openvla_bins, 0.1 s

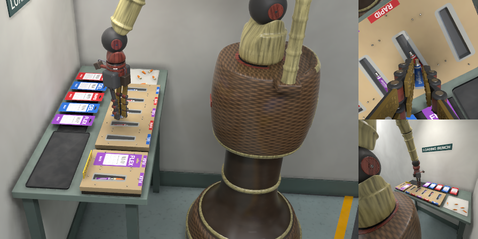R -213 -23 1481, -3 83 56, -51 47 -72, 14. Camera 871, 3 -84 -54

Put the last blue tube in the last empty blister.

129 137 116 129 111 117 23
